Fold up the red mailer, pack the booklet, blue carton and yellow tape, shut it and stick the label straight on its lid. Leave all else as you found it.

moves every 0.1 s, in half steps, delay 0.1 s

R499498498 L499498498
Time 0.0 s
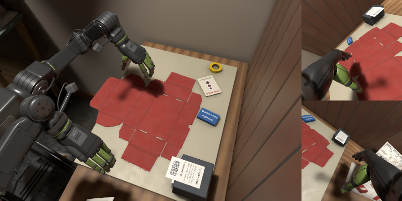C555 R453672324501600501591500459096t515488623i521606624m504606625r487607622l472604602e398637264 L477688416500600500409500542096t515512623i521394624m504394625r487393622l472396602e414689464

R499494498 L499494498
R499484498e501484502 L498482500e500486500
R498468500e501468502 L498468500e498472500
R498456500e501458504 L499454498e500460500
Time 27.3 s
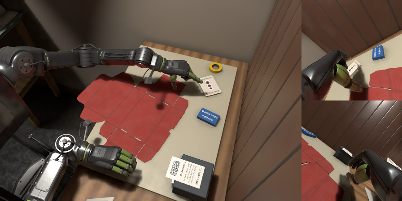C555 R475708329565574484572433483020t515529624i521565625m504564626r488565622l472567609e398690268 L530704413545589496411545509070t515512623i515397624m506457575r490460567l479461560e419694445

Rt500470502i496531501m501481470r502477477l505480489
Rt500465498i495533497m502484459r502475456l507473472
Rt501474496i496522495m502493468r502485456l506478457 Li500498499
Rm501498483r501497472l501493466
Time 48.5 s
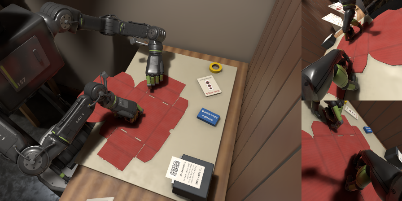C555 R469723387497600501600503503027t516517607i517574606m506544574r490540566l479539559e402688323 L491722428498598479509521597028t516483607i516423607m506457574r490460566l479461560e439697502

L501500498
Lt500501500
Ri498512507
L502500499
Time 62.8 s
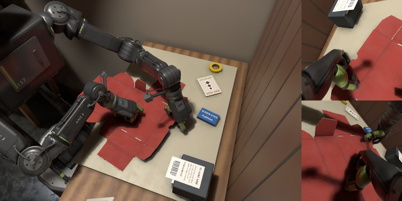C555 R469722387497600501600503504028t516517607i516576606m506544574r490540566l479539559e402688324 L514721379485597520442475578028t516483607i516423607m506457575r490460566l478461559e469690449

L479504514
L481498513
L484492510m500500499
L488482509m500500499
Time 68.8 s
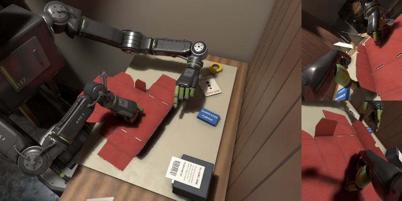C555 R469723387497600501600503504028t516517607i516576606m506544574r490540566l479539559e402688324 L521709395490583445544553572058t515502624i515404625m506456575r490460566l478461559e471687458

L471498522498490501500
Ri498512507 L473494513498486501500
L471492508499484502500t501501500
L469492500497482503500
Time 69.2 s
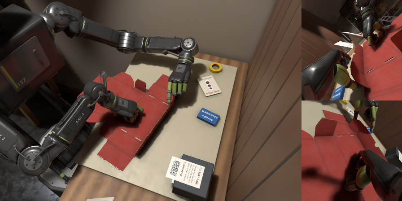C555 R469723387497600501600503504028t516517607i516576606m506544574r490540566l479539559e402688323 L515709401494583444539553575057t514502624i515404625m506456575r490460566l478461559e463695469

Rt501499500 L470494496496480501500t502501500
L471494491496482501500t502500500
L473494484496482501500
L476496479496482501500
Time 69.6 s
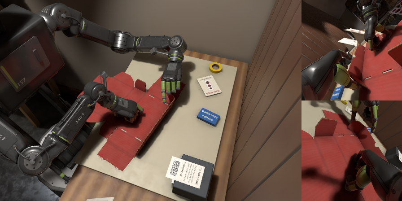C555 R469722387497600501600503503028t516517607i516576606m506544574r490540566l479539559e402688323 L508707400501581442528555578059t514504624i515404625m506456575r490460566l478461559e455702476

L477498475497482503500
Ri498513506 L480498470496480501500
L485498467496480501500t502498501
L491500465496482501500
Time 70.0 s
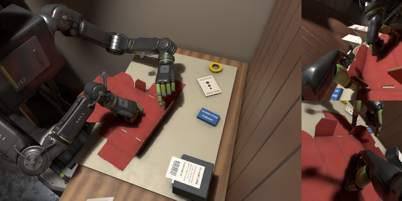C555 R469722387497600501600503504028t516517607i516576606m506544574r490540566l479539559e402688323 L504706395508580441517558580059t514504624i515404625m506456575r490460566l478461559e448707478

L497502464496482501500
L500504463496482501500t502497500
L507504463496482499500
L511506464498484499500t501498500
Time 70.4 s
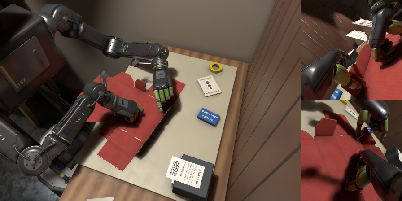C555 R469722387497600501600503504028t516517607i516576606m506544574r490540566l479539559e402688324 L503706388516579440505560580058t516503625i515404625m506456575r490460566l478461559e444711476

L514506467498486501500
L511502479
L505500495t499494500i500506500
L499492513501504498500
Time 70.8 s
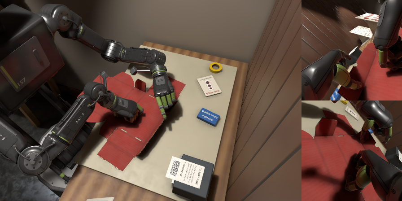C555 R469722387497600501600503504028t516517607i516576606m506544574r490540566l479539559e402688324 L505707382521578441498561579057t516502624i515404625m506456575r490460566l478461559e443713472

L493484527502510499500t499495499i500506499
L492478533502512499500t499496500i500505500m500500499
L494478533502514499500t499490501i500511500m500500498r500500498l501500499
L499476533502516501500t500481500i501518499m500500497r500500497l501500497
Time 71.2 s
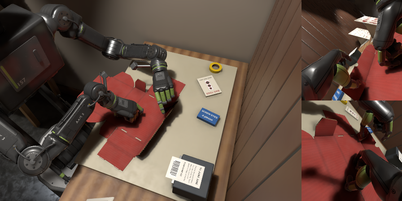C555 R469722387497600501600503504028t516517607i516576606m506544574r490540566l479539559e402688324 L504705386519578440501561580048t516497624i515411625m506456575r490460566l478461559e444711476

L504474532502518501500t500489500i500509499m500500497
L509474533504518501500t500499500i500499499m500500497r500499498
L511480534506516500500t500503500i500496500m500500497r500499498l500499499
L520498551514510505500t500501500i500499500l500499499
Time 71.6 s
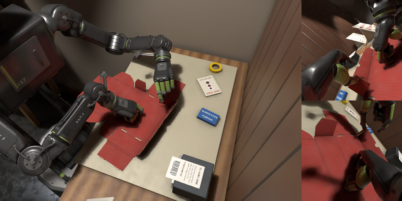C555 R469722387497600501600503504028t516517607i516576606m506544574r490540566l479539559e402688324 L503699394511579440513559580028t515483625i515424624m506456571r490460563l479461557e449706479

L529518569525504508500t500510499i499492496m500501504r500501504l500501503
L533530578532500510500t501504493i500501483
L533532578532498510500t501498484i501502484m500500504l500501503
L531530577530498511500t500494484i500500493
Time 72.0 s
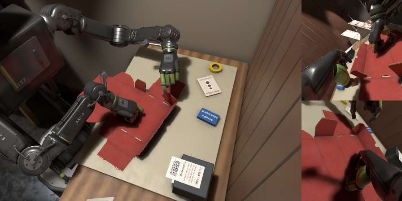C555 R469722387497600501600503503028t516517607i516576606m506544574r490540566l479539559e402688324 L508702408505588453514546588037t515490623i515420618m506457573r491460565l479461559e454698485

L533532576531498508500t499499492i500500498
L531542570529498509500t498499496
L529548563525498508500t500499498
L520556544516500504500
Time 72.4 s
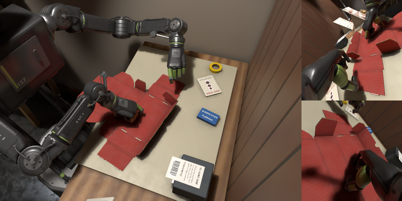C555 R469722387497600501600503503028t516517607i516576606m506544574r490540566l479539559e402688323 L515710426499596473510527596030t515485609i516422608m506456574r491460566l479461560e457691490

L512554524
L506536507
hold
hold
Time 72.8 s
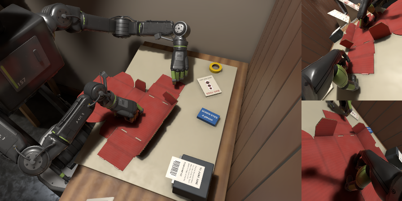C555 R469722387497600501600503503028t516517607i516576606m506544574r490540566l479539559e402688323 L518720433497598479509521597029t516483607i516423608m506456574r491460566l479461560e457691490

hold
L500502500
L500506500
L502508499
L501510498
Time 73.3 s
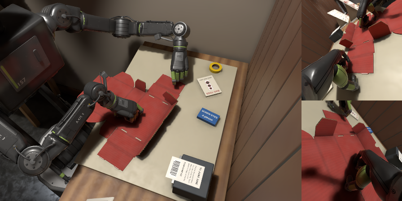C555 R469722387497600501600503503028t516517607i516576606m506544574r490540566l479539559e402688323 L518720433498598480509521597029t516483607i516423608m506456574r491460566l479461560e457691490

L501510498
Ri498512507 L501510498
L501510498
L499500498
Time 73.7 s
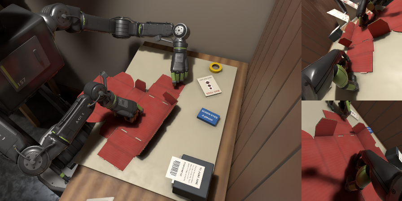C555 R469722387497600501600503503028t516517607i516576606m506544574r490540566l479539559e402688323 L518722433498598479509521597028t516483607i516423608m506456574r491460566l479461560e457692489

hold
L501500498
Rt501500500
hold
hold
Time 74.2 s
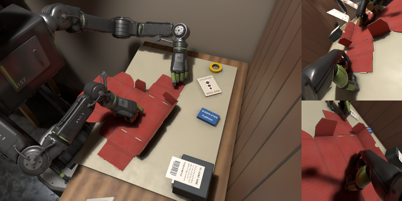C555 R469722387497600501600503503028t516517607i516576606m506544574r490540566l479539559e402688323 L518722433498598480509520597029t516483607i516423608m506456574r491460566l479461560e456692490

L501500496
L498500494
L496500491
L496500491
L497500490t501500500
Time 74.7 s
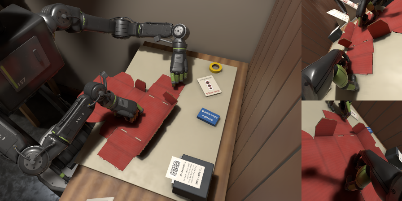C555 R469722387497600501600503503028t516517607i516576606m506544574r490540566l479539559e402688323 L517722432498598480509520597029t516483607i516423608m506456574r491460566l479461560e456692490

L497500490
L495500489
L495500489t500499499
L495500489
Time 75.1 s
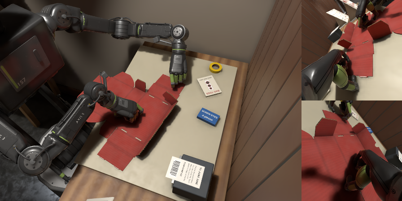C555 R469722387497600501600503503028t516517607i516576606m506544574r490540566l479539559e402688323 L516722430498598480509520597030t515484607i516423608m506456574r491460566l479461560e456693489

L501500498500500500500
Rt500501500 Lt502498499
hold
Ri499513506 Lt502499499
hold
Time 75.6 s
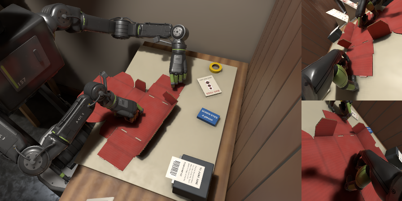C555 R469723387497600501600503503027t517518607i516576606m506544574r490540566l479539559e402688323 L517722431498598480510520598028t516483607i516423608m506456574r491460566l479461560e456693490

Rt500499500
Rt499499500
L497500490499498502500
L494498487
L493494487t501498499
L494488487498500501500
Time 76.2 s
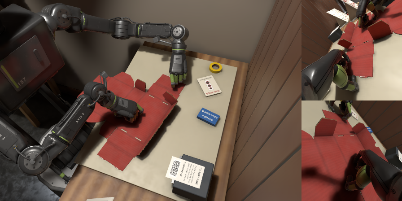C555 R469723387497600501600503503027t516517606i516576606m506544574r490540566l479539559e402688323 L516722430498598480509520598030t515484607i516423608m506456574r491460566l479461560e456693489

L494480487
L494474485t503497498
Rt500499501 L491474482t504496498
L491476480
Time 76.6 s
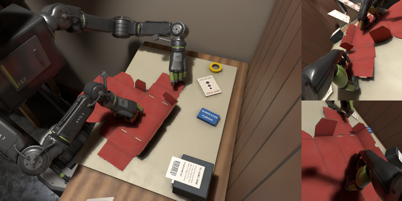C555 R469723387497600501600503503027t516517606i516576606m506544574r490540566l479539559e402688323 L516718430498598480509521597030t514484607i516423608m506456574r491460566l479461560e456692490

L488478476
L487482473
Rt499498500 L484484469t504497498
L484490469
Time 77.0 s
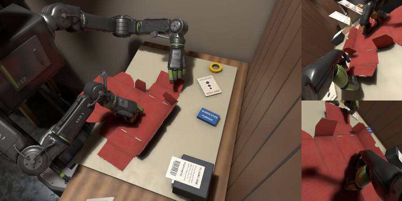C555 R469722387497600501600503503027t516518607i516576606m506544574r490540566l479539559e402688323 L514712427498598480509521597028t516483606i516423608m506456574r491460566l479461560e457691490

L490498478
Rt500498500 L497508488t502500500
R495532497 L508514508t501502500
L519518526t500503501
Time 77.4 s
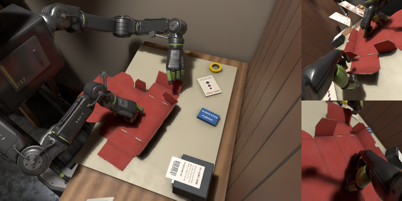C555 R469722387497600501600503503028t516517607i517576606m506544574r490540566l479539559e402688323 L513710425498598479509521597025t518480605i516423608m506456574r491460566l479461560e458690490

L524522535t500503501
Ri498512506 L526518536t499502501
L517512524t498501501
Lt498501500
